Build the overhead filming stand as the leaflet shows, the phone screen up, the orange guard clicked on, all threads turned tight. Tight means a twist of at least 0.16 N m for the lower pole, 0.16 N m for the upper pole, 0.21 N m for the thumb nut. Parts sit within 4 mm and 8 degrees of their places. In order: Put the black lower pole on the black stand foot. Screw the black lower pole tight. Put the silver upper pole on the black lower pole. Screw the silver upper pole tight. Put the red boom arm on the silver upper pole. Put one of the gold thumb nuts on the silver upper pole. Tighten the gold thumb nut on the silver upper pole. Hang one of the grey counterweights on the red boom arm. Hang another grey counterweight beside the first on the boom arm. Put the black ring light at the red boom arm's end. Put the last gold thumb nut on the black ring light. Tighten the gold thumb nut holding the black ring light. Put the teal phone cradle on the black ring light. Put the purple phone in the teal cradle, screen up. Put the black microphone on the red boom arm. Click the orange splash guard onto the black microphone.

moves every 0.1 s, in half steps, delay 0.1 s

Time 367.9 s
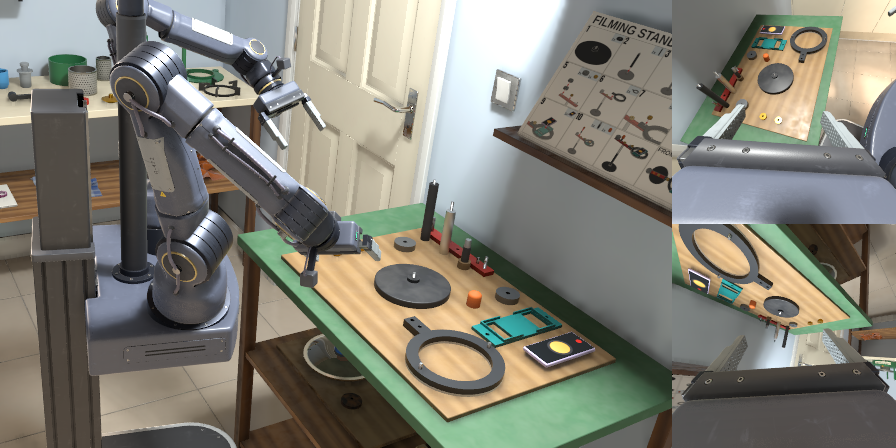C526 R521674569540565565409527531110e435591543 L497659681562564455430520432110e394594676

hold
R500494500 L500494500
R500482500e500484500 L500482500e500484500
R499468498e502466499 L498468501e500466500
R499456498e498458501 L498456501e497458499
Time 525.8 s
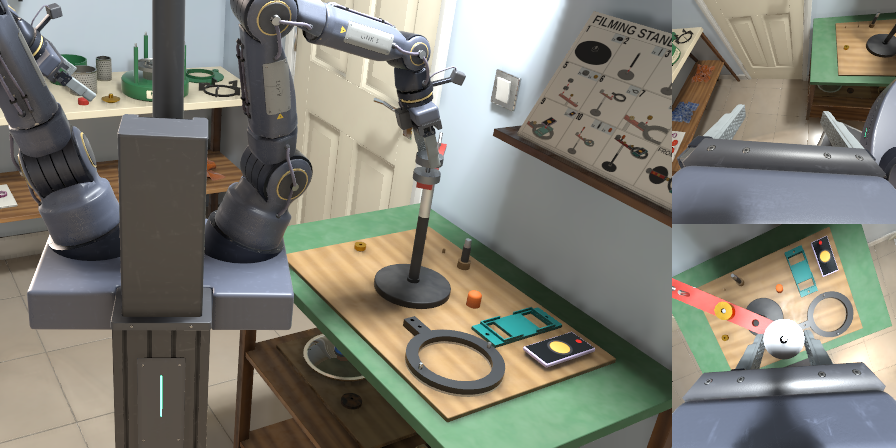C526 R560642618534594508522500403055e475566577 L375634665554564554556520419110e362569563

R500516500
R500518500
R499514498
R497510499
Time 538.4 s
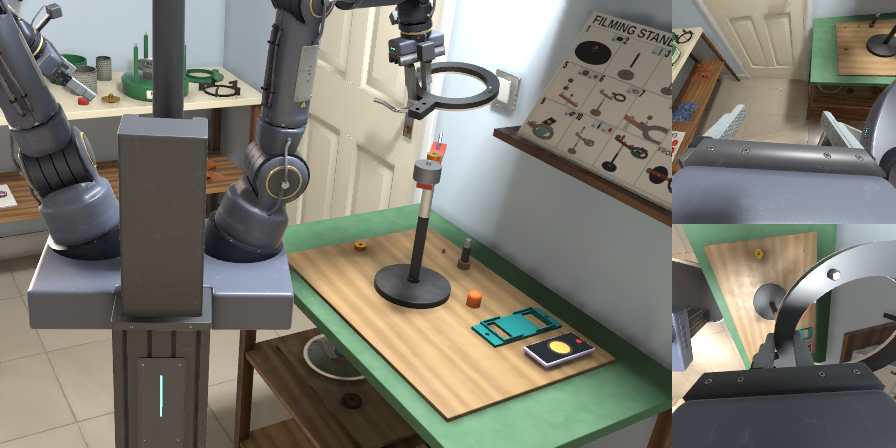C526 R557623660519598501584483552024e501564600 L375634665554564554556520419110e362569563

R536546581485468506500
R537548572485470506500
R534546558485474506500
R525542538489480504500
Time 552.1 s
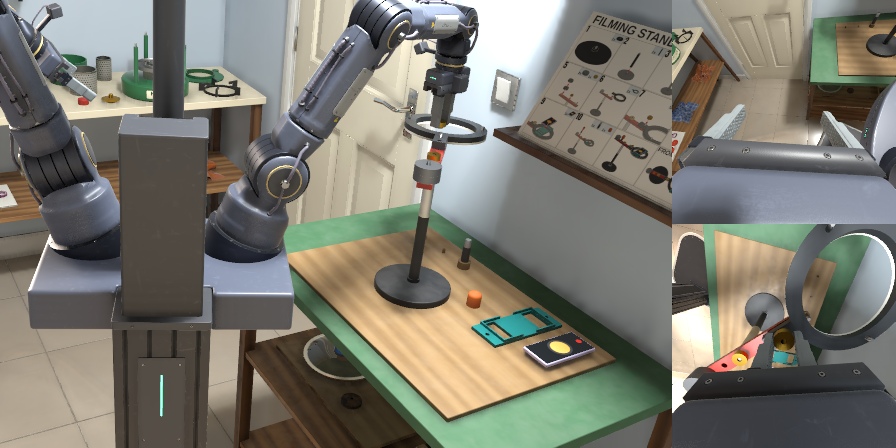C526 R573641670500600500567500574028e526574608 L375634665554564554556520419110e362569563

R500506496
R499506498
R497506499
R497508499
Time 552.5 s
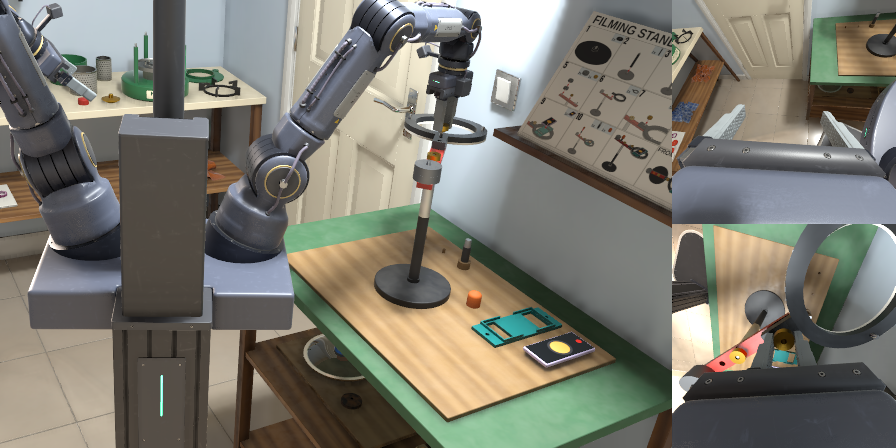C526 R574643670500600499567501574028e527574608 L375634665554564554556520419110e362569563

R499506498
R499502498
hold
hold
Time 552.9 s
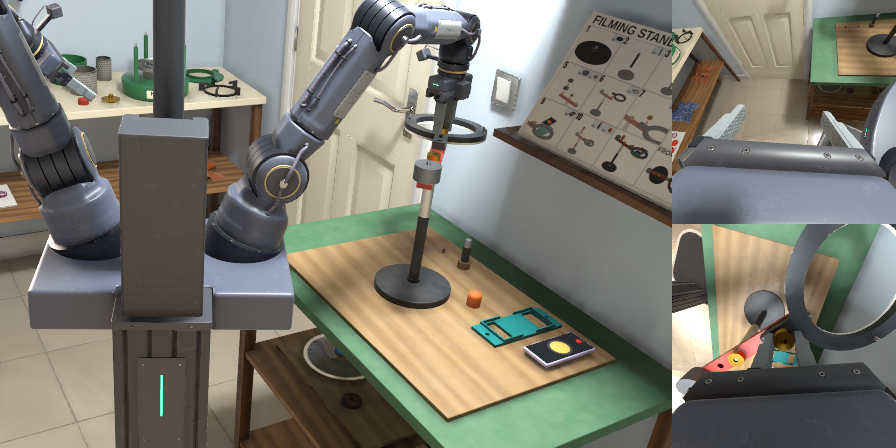C526 R574644669499600500567501574028e527574608 L375634665554564554556520419110e362569563

R497502499
R499506498
R499506498
R499504498
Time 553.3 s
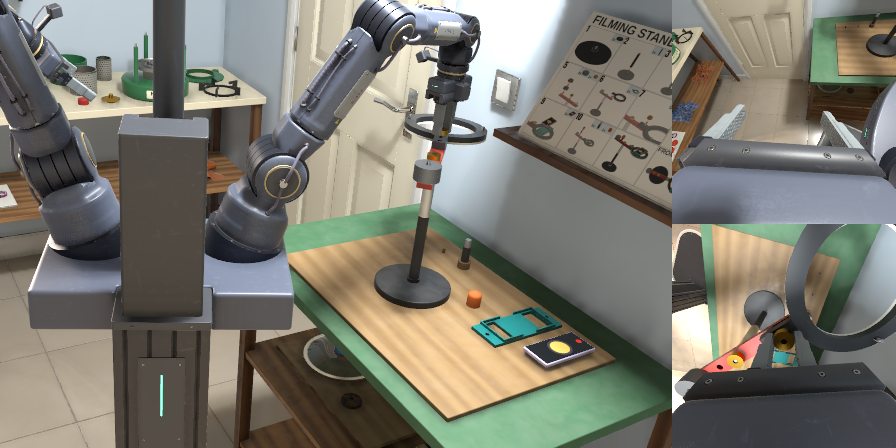C526 R574645669499600500567501574028e528574608 L375634665554564554556520419110e362569563

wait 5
R499500496
hold
hold
R499500496500546500500
R499500496500590500500
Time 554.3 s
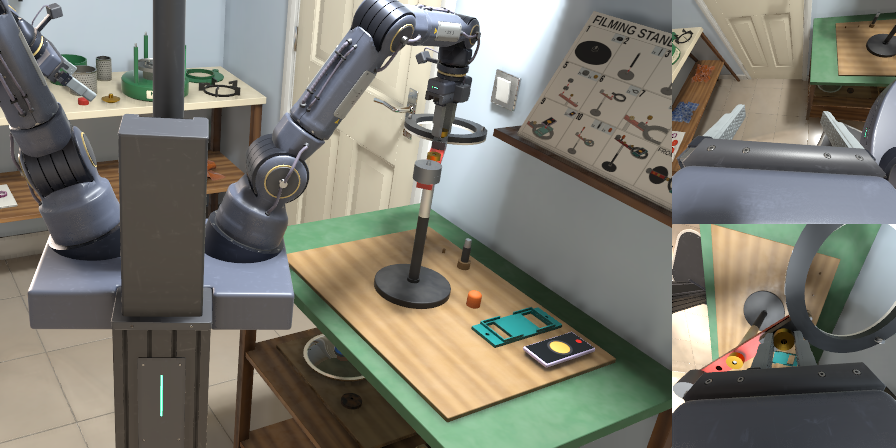C526 R574645670500600500570500571028e527574608 L375634665554564554556520419110e362569563

R499500496500608500500
R499500496500610500500
R497500497499608498500
R497500497499608498500
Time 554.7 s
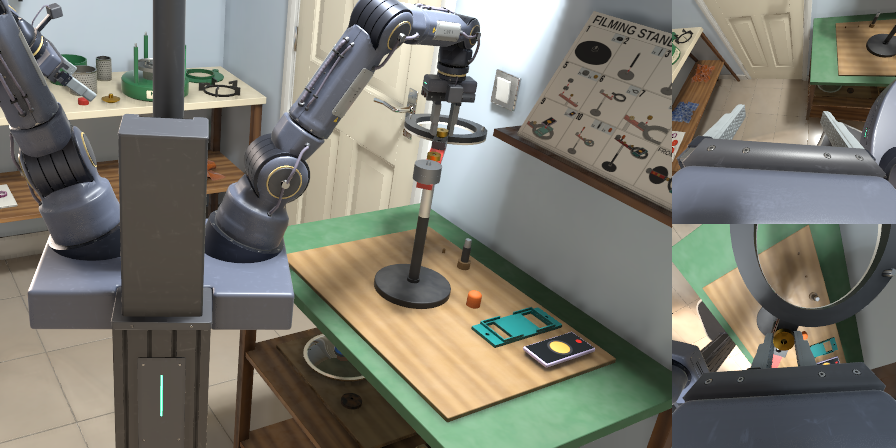C526 R574645670500600500600501499028e526573609 L375634665554564554556520419110e362569563

R499500498500610500500
R499500498500608500500
R499500498500608500500e502500499
R499500498500606500500
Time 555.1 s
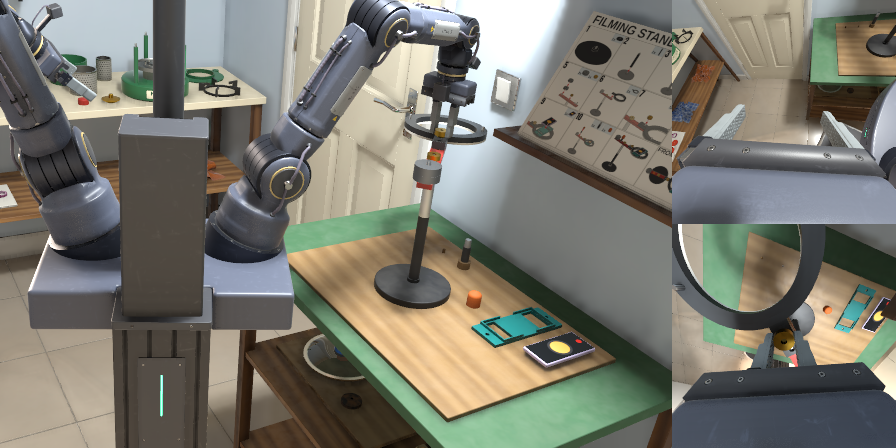C526 R574646670500600500567500426028e525573609 L375634665554564554556520419110e362569563

R499500498500608500500
R499500498500610500500
R499500498500610500500
R499500498500608500500
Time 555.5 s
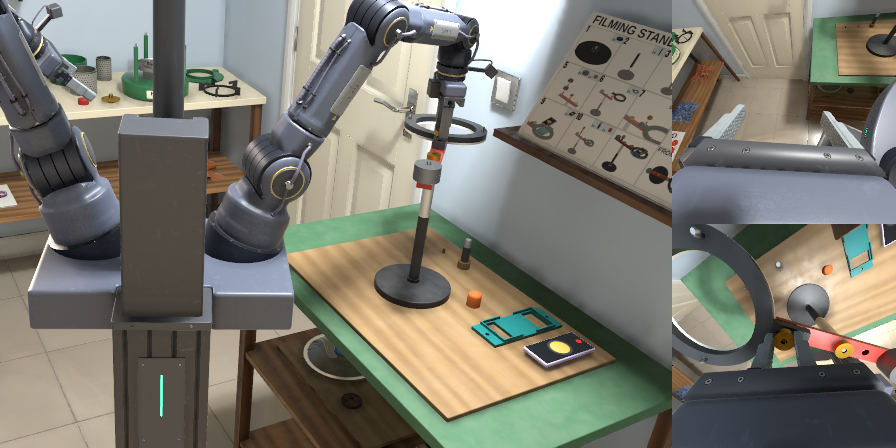C526 R574646670500600501491501400028e524573610 L375634665554564554556520419110e362569563

R499500498500608500500
R499498498500610500500
R499498498500608500500
R499498498500608500500
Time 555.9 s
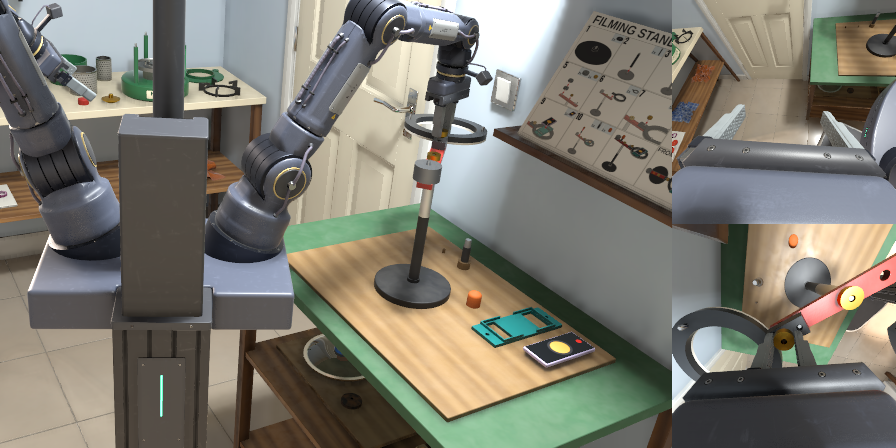C526 R574646670500600500421501438028e523572611 L375634665554564554556520419110e362569563

R499498498500608500500e502502499
R499498498500608500500
R499498496500610500500
R499500496500600500511
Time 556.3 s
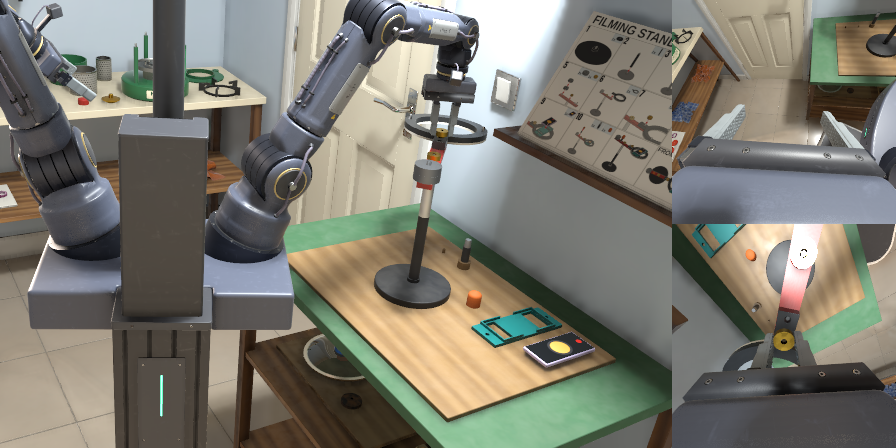C526 R574646670500600500401500516028e523572611 L375634665554564554556520419110e362569563

R499500498500562500500
R499500498500520500500
hold
hold
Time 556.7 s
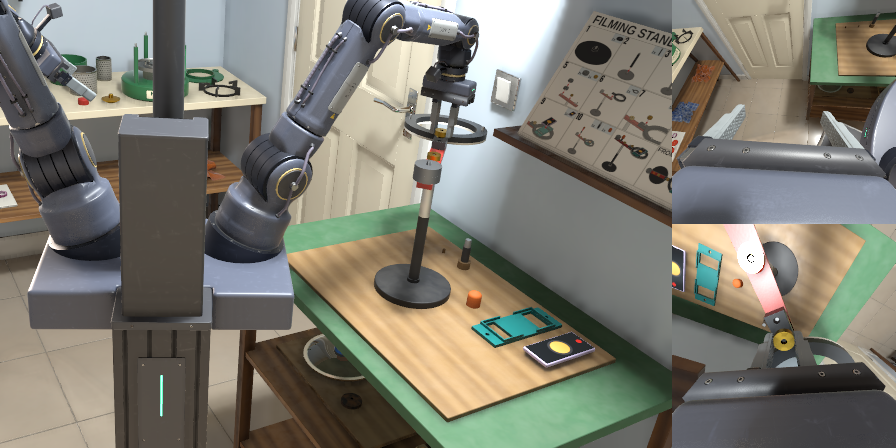C526 R574646670500600500415500552039e523572612 L375634665554564554556520419110e362569563

hold
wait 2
R499498498500454500500
R499498498500410500500
R499498498500394500500
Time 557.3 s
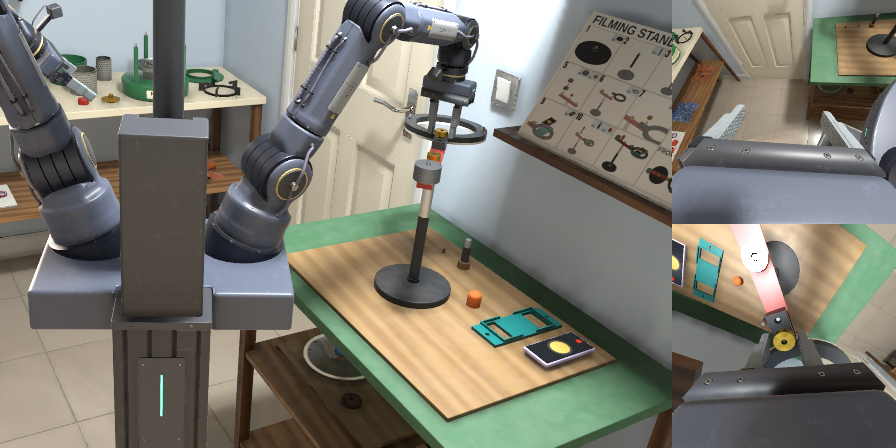C526 R574646670500600500404500530039e523572611 L375634665554564554556520419110e362569563

R497498499500394500500
R497498499500392500500
R497498499500390500500e508502493
R499498498500392500500
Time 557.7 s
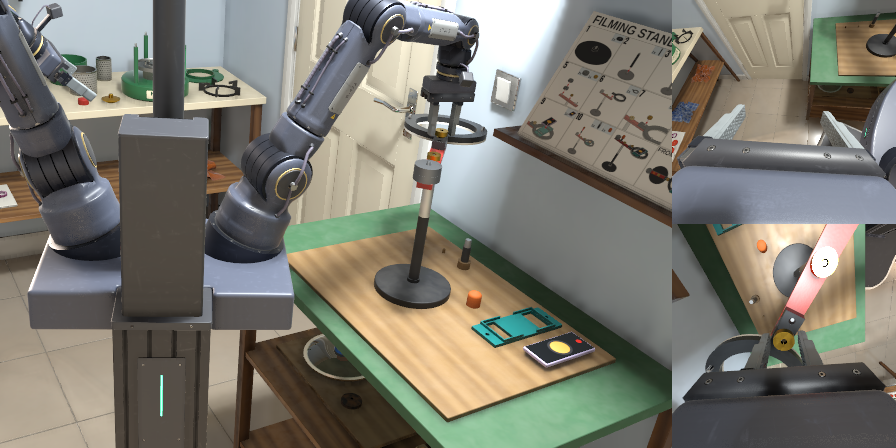C526 R574646670500600500413500451039e524573611 L375634665554564554556520419110e362569563

R499500498500394500500
R499500498500394500500
R499498498500392500500
R499498498500390500500
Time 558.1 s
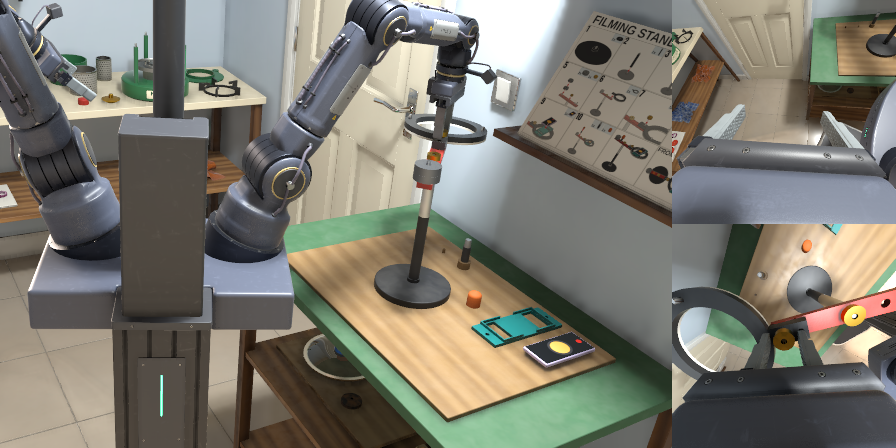C526 R574646670500600500476500403039e524573610 L375634665554564554556520419110e362569563

R499498498500394500500
R499500496500394500500
R499498496500390500500
R497498499500394500500
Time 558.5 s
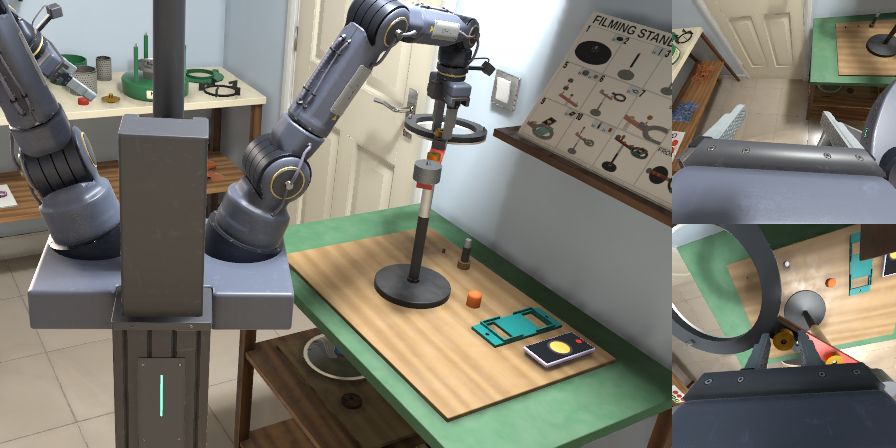C526 R574646669500600500555500416039e525573610 L375634665554564554556520419110e362569563

R497498499500394500500e508504493
R499500498500392500500
R501498497500390500500
R499498498500392500500
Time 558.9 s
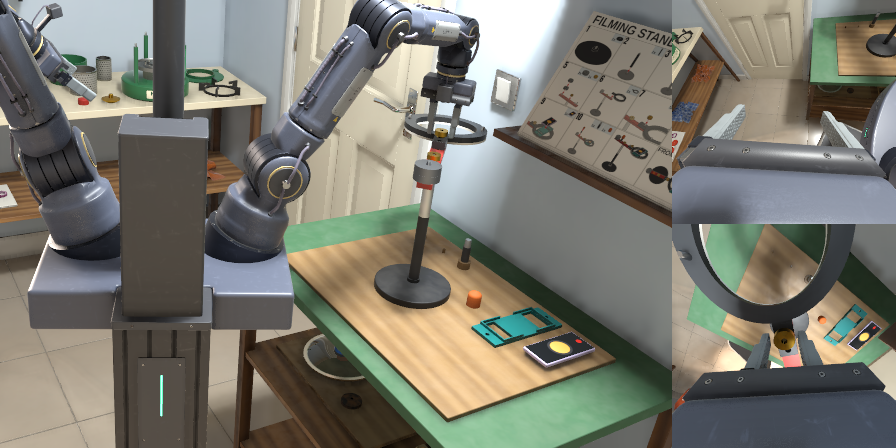C526 R574646669500600500599500483039e526574609 L375634665554564554556520419110e362569563

R497498499500394500500
R497498499500394500500
R499498498500392500500
R499500498500392500500e508504493
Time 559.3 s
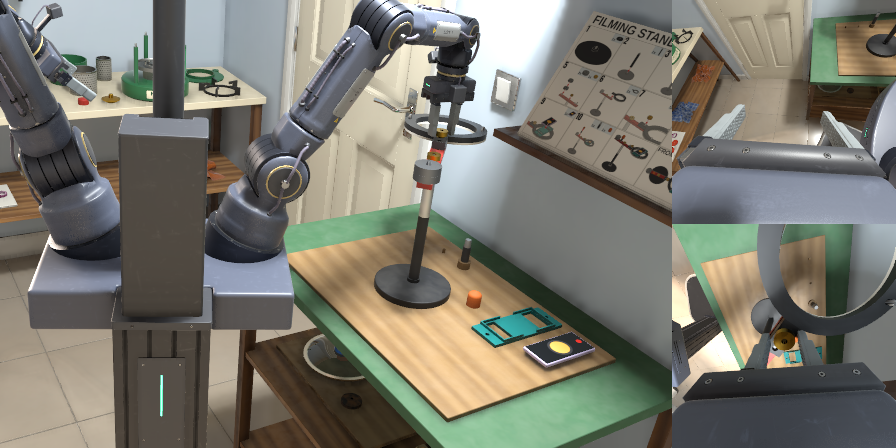C526 R573646670500600500580501560039e527574608 L375634665554564554556520419110e362569563

R499500498500390500500
R499498498500394500500
R499498498502400499500
R499498498502440499500
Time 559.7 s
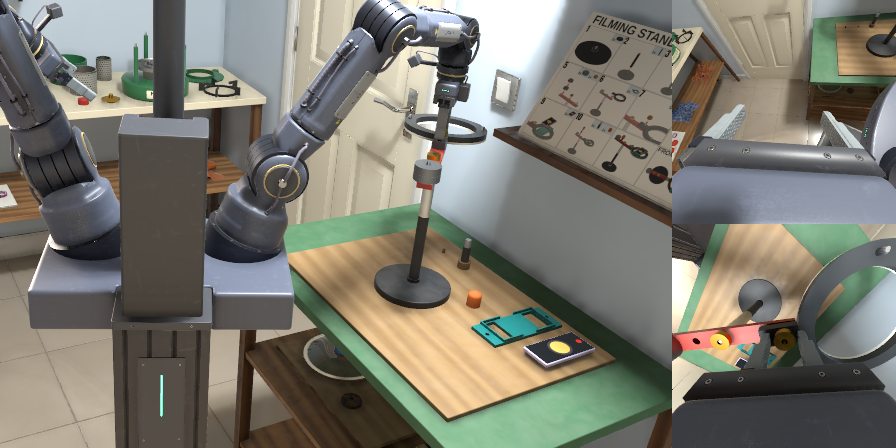C526 R574646669500600500503500600039e528575607 L375634665554564554556520419110e362569563

R499498498500478500500
hold
R497500499500500500461
hold
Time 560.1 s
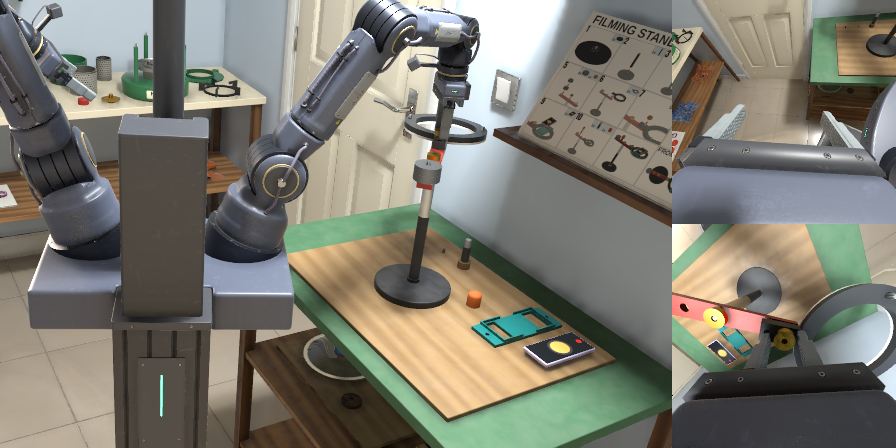C526 R574646669500600500493500600039e528575607 L375634665554564554556520419110e362569563

R499498498
hold
hold
hold
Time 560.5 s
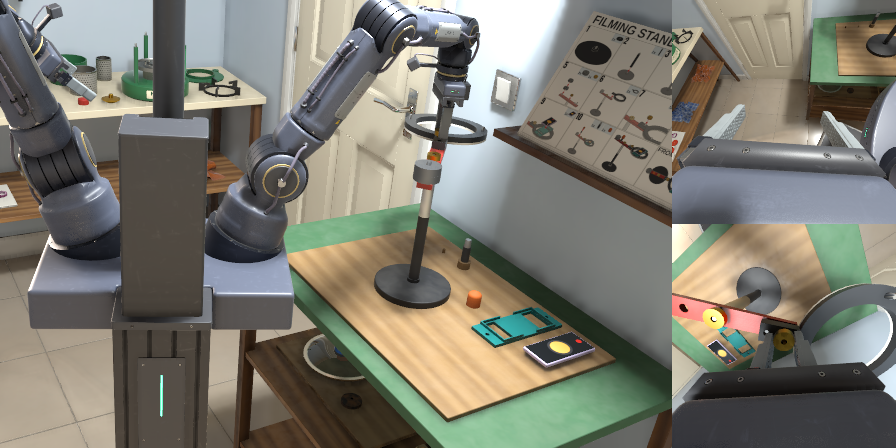C526 R574646670500600500493500600028e528575607 L375634665554564554556520419110e362569563

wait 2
R499498496500546500500
R499498496500592500500
R499498498500606500500
R499498498500606500500e500500500
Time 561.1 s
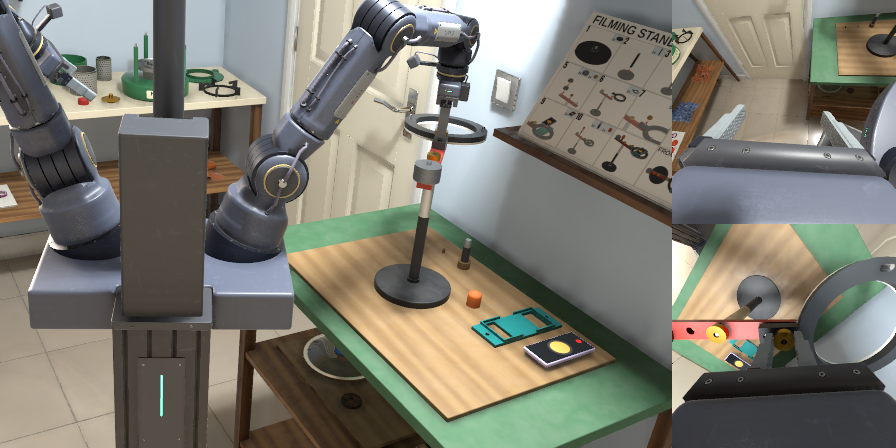C526 R574646670500600500536500593028e527574608 L375634665554564554556520419110e362569563

R499498496500610500500
R499498496500606500500
R499500496500606500500
R499498496500610500500
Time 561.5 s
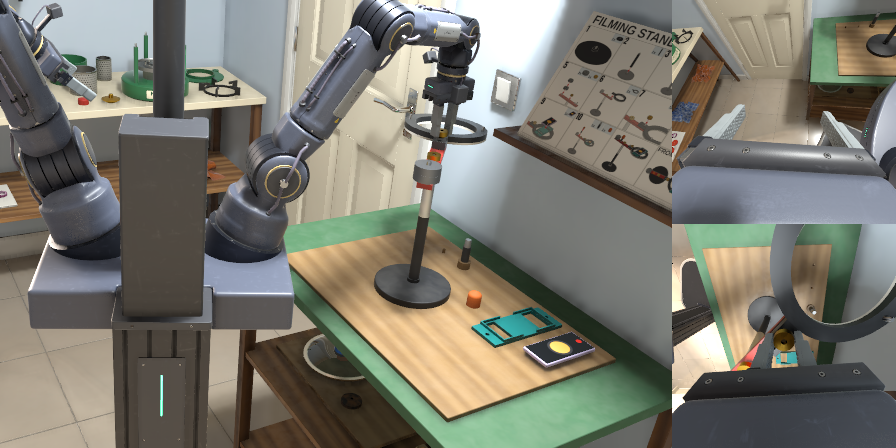C526 R574646670500600500592500538028e527574608 L375634665554564554556520419110e362568563

R499500496500610500500
R499500496498610501500
R499500496498606501500
R499500496500608500500
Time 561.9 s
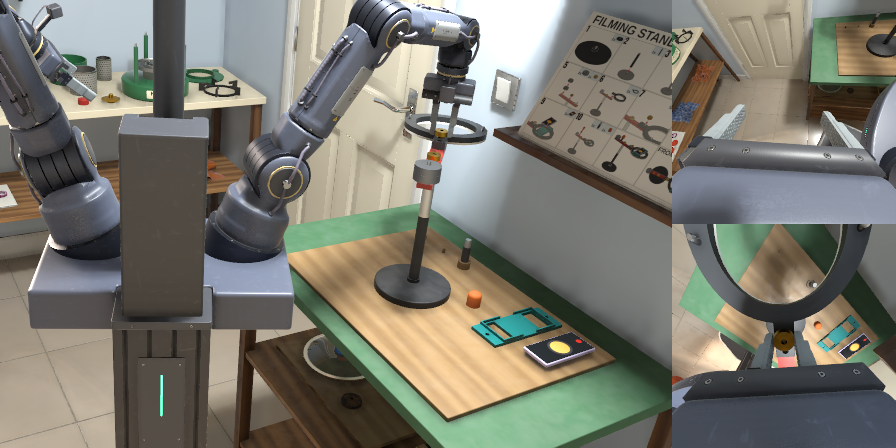C526 R574646670500600500591500458028e525573609 L375634665554564554556520419110e362568563

R499500496500608500500
R499500496498608501500e502502499
R499500496500608500500
R499500496500608500500
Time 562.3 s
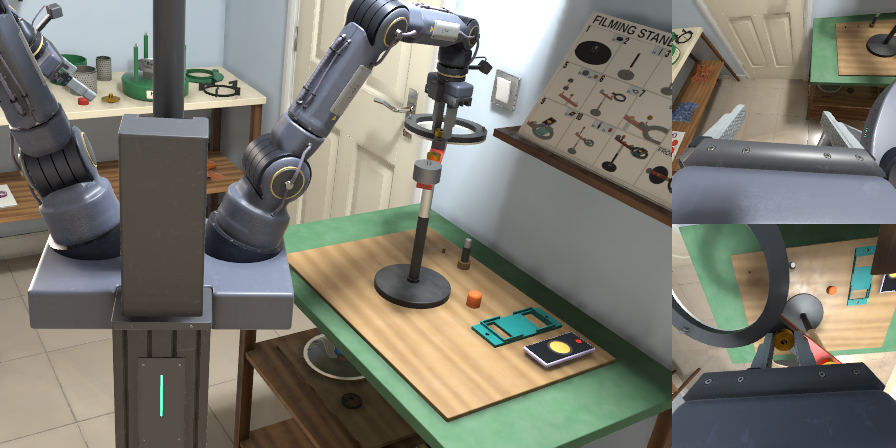C526 R574646670500600501531501405028e525573610 L375634665554564554556520419110e362569563

R499500496498608501500
R499500496498608501500
R499500496500608500500
R499500496500608500500
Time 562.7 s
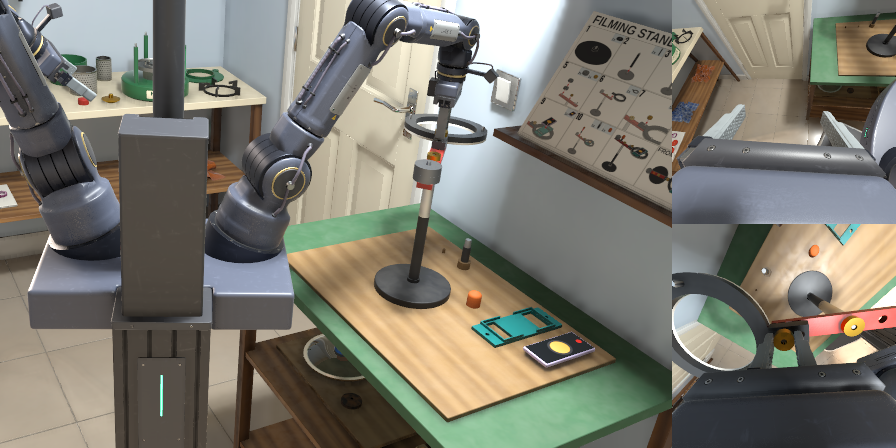C526 R574646670500600501452501412028e524573610 L375634665554564554556520419110e362569563

R499500498498608501500
R499500498498610501500
R499498496500608500500
R497498497500608500500e501500497
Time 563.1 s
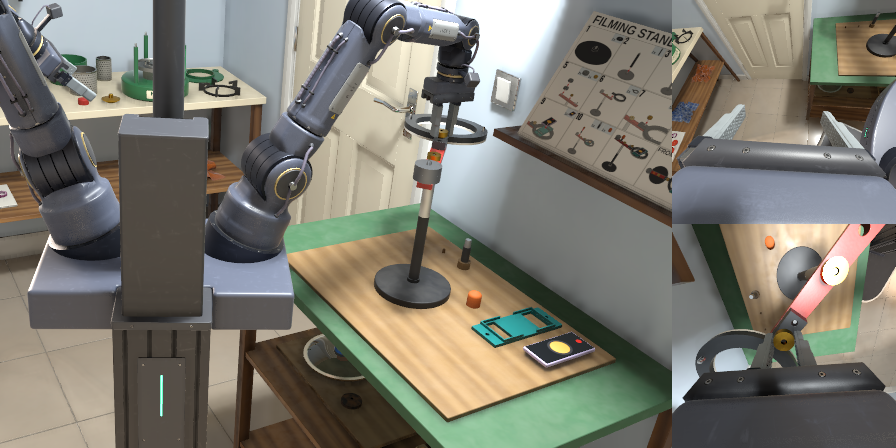C526 R574646670500600500403500475028e523572611 L375634665554564554556520419110e362569563

R499500498500610500500
R499500498500602500510
R499500498500562500500
R499498496500520500500
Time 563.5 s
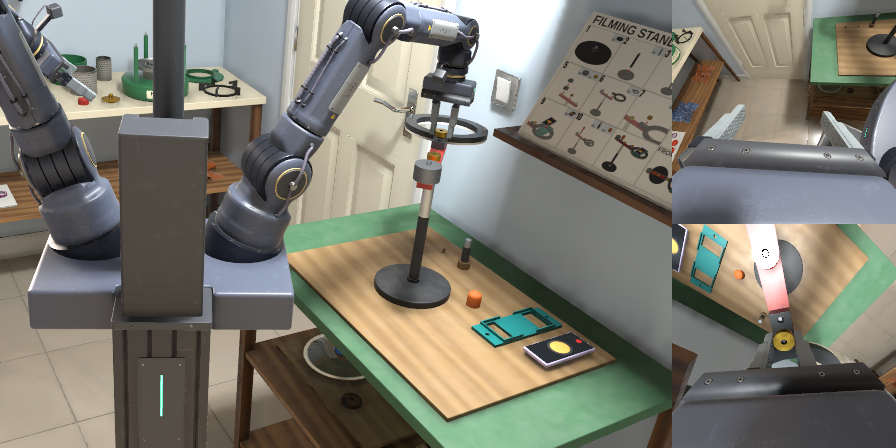C526 R574646670500600500413500549028e523572611 L375634665554564554556520419110e362569563

hold
hold
hold
hold
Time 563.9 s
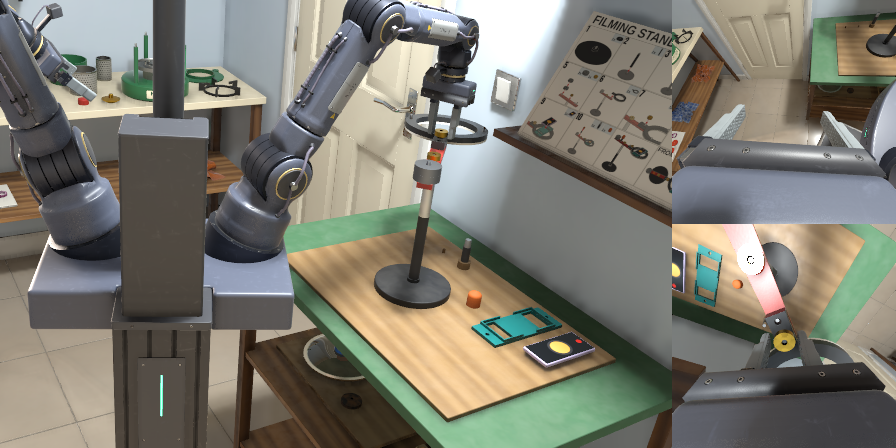C526 R574646669500600500415500552038e523572611 L375634665554564554556520419110e362569563

hold
R500500500500454500500
R500500500500410500500
R497498499500394500500
R497498499500394500500
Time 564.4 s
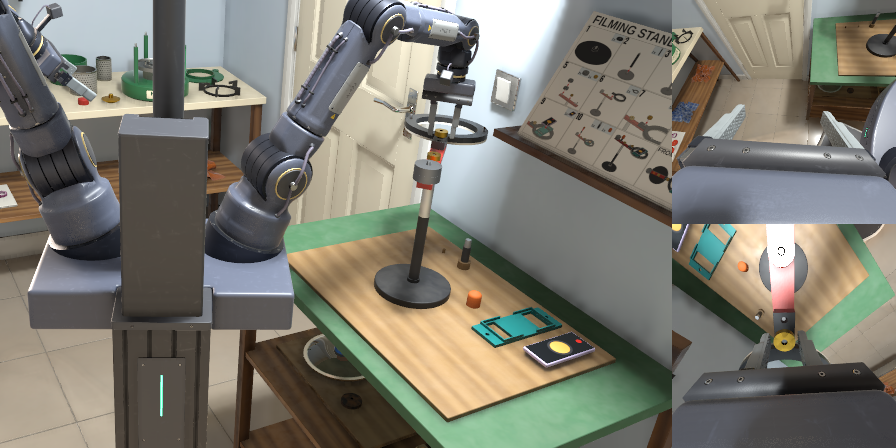C526 R574646669500600500400500501038e523572611 L375634665554564554556520419110e362569563

R499498498500392500500
R499498498500394500500
R499498498500392500500
R499500498500392500500e508504493
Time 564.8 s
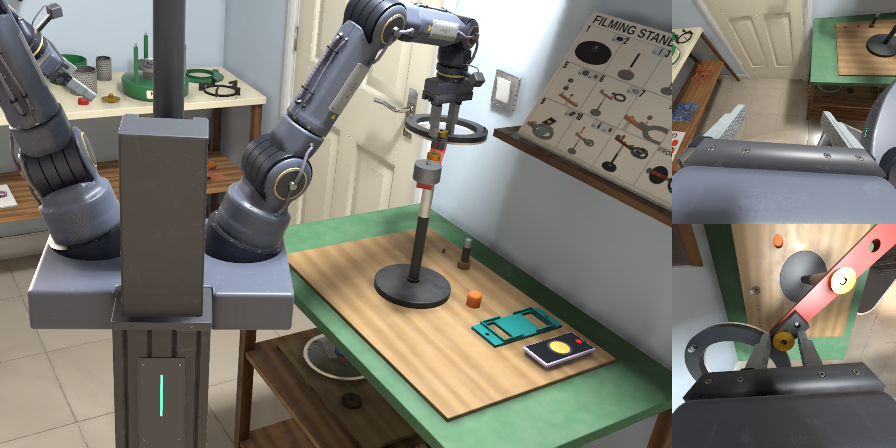C526 R574646669500600500431500428038e524572611 L375634665554564554556520419110e362569563

R499500498500394500500
R499498496500396500500
R497498499500392500500
R497498499500392500500
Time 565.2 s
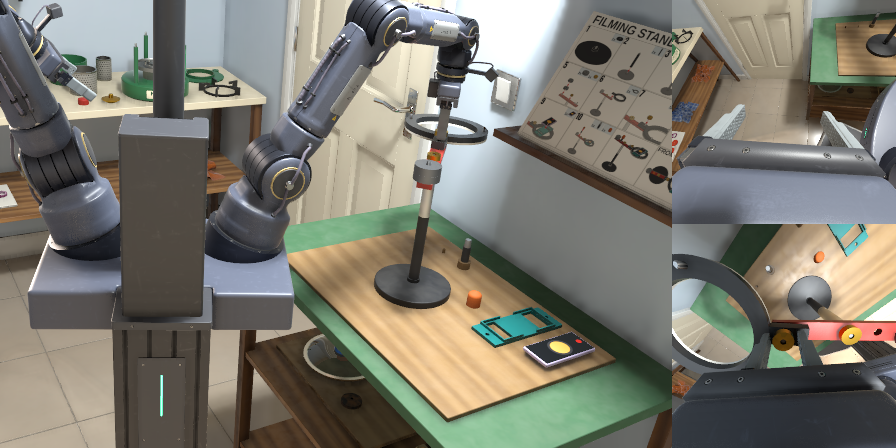C526 R574646669500600500505500400038e525573610 L375634665554564554556520419110e362569563

R499500498500392500500
R499498498500392500500
R499498498500394500500
R499498498500394500500
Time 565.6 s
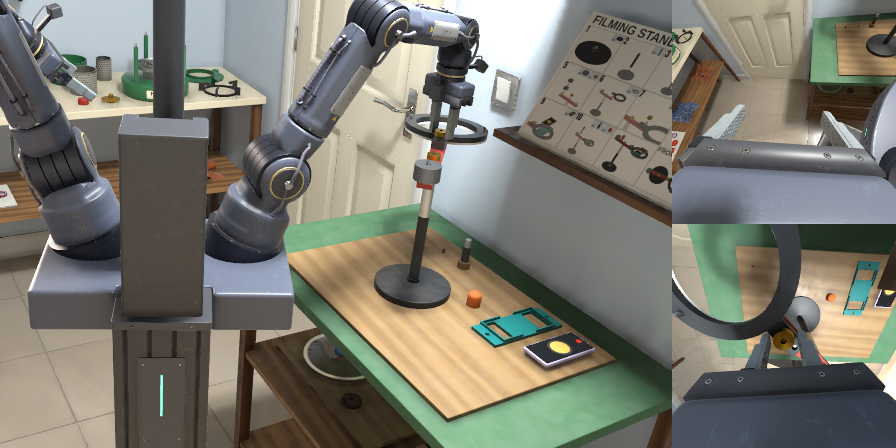C526 R574646669500600500576500435038e525573609 L375634665554564554556520419110e362569563

R499500498500390500500e511504494
R497500499500390500500
R499498498500394500500
R499498498500394500500
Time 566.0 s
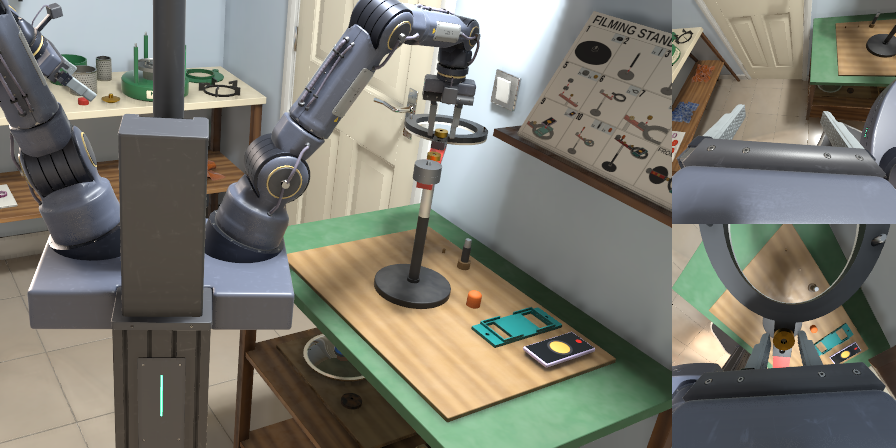C526 R574646669499600500598500521038e527574608 L375634665554564554556520419110e362569563

R499498498500394500500
R497498499500392500500
R499498498500396500500
R499500498500392500500e508504493
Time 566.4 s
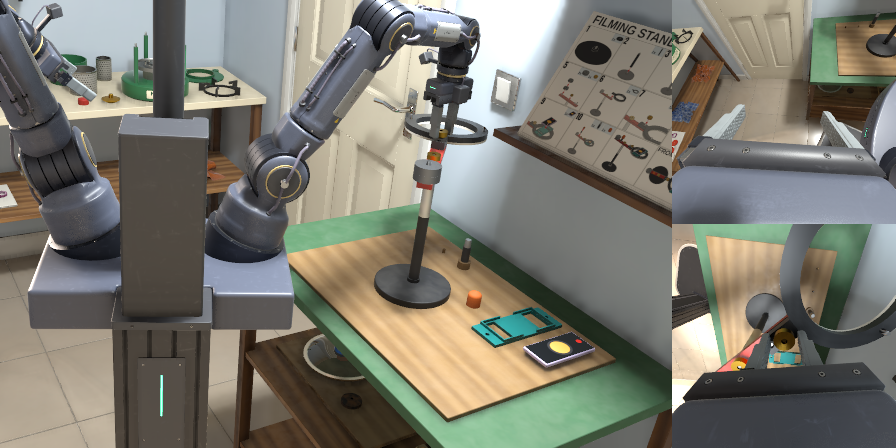C526 R574646669500600499551501586038e527574608 L375634665554564554556520419110e362569563

R499500498502394499500
R499498498502402499500
R497496499500438500500
R499498498500478500500
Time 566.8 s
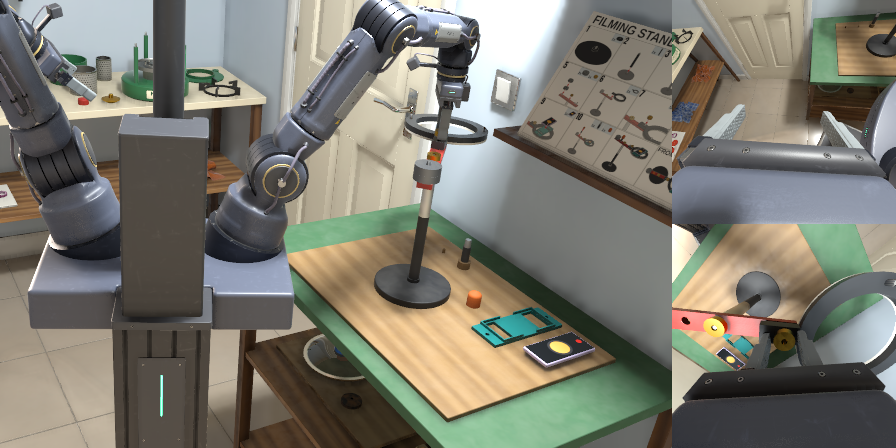C526 R574646669500600500498500600038e528575607 L375634665554564554556520419110e362568563

hold
R499498498500500500461
hold
hold
R497500499
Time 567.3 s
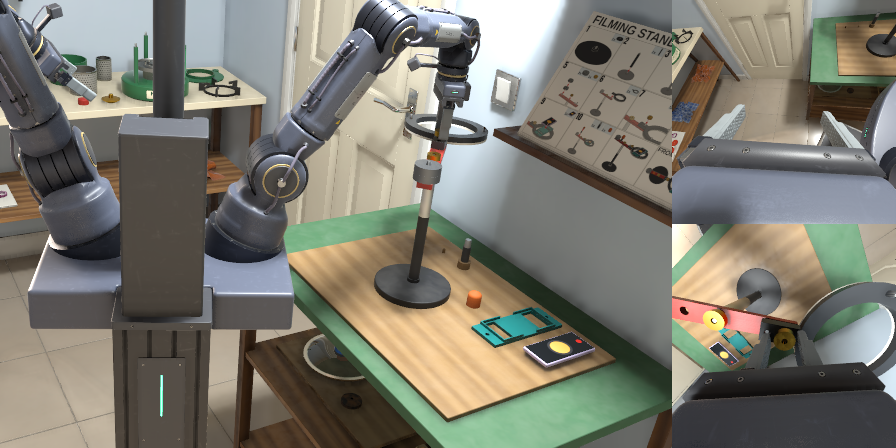C526 R574646669500600500496500600033e529575607 L375634665554564554556520419110e362568563

hold
hold
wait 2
R499500496500546500500
R499500496500592500500
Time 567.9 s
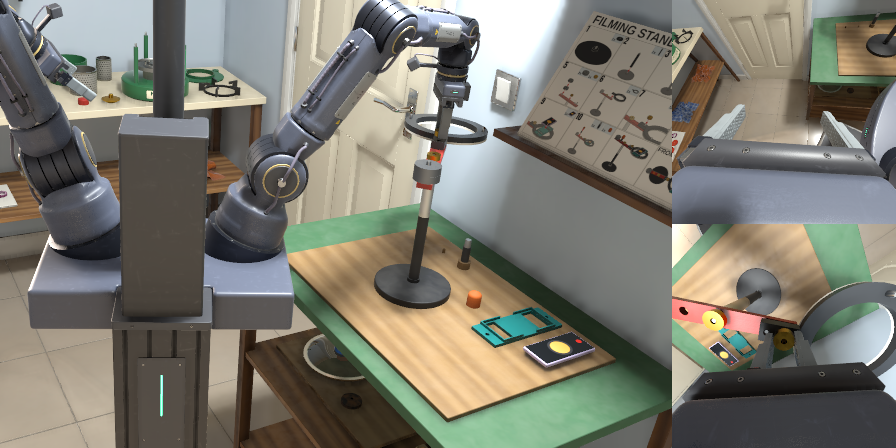C526 R574646670500600500500500600029e528575607 L375634665554564554556520419110e362568563

R499500496500608500500
R499500498500606500500
R499500498500606500500e500502500
R499500496500610500500
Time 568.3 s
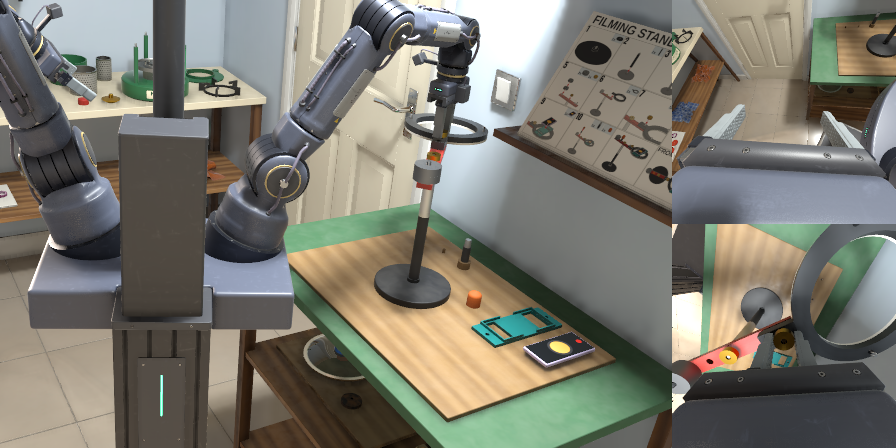C526 R574646670500600500572500570029e527574608 L375634665554564554556520419110e362569563

R499500496500608500500
R499500498498606501500
R499500498498606501500
R499500498500608500500
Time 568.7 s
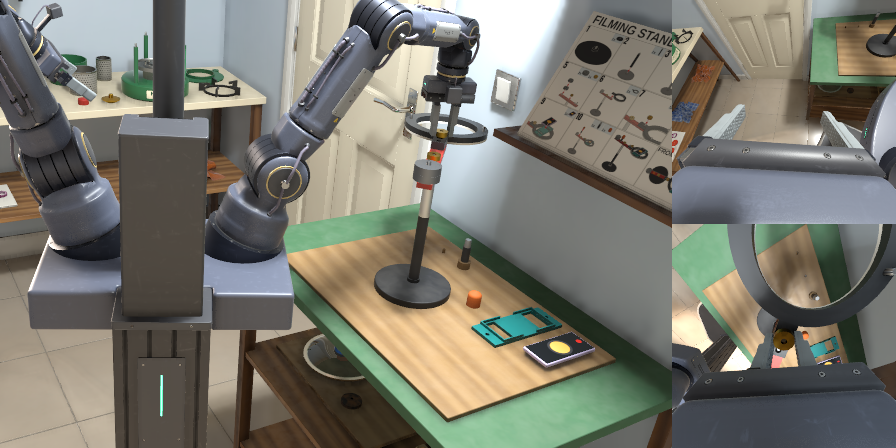C526 R574646670500600500600500496029e526574609 L375634665554564554556520419110e362569563

R499500496500610500500
R499500498500608500500
R499500498500608500500
R499500498500606500500
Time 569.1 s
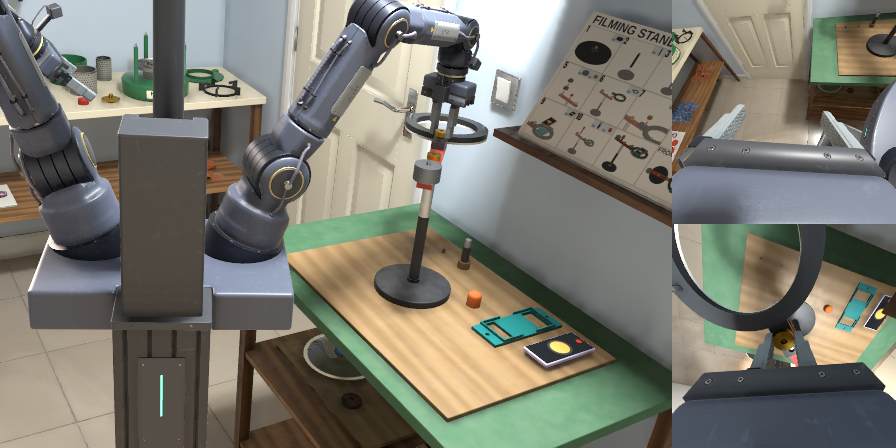C526 R574646670500600500565500424029e525573610 L375634665554564554556520419110e362569563

R499500498500610500500
R499500498500610500500e502500499
R499500496500608500500
R499500496500608500500
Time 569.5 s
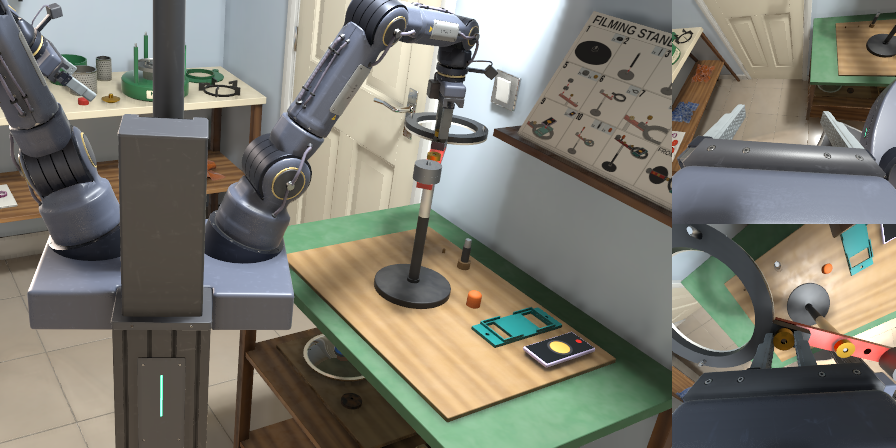C526 R574646670500600500489501401029e524573610 L375634665554564554556520419110e362569563

R499500498500608500500
R499500498500608500500
R499500496500608500500
R499500496500606500500
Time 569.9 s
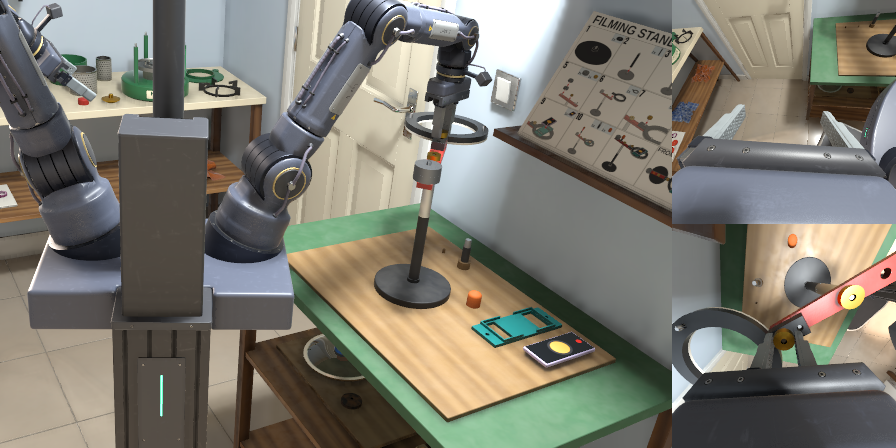C526 R574646670500600500420501440029e523573611 L375634665554564554556520419110e362569563

R499500496500606500500
R499500496500606500500
R499500496500608500500
R499500496500602500510
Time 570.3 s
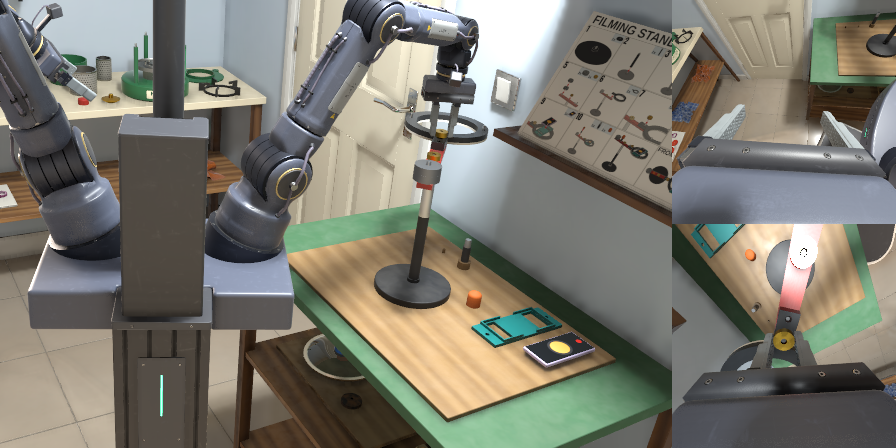C526 R574646670500600500401500516029e523572612 L375634665554564554556520419110e362569563

R499500496500564500500
hold
hold
R499498498500500500500
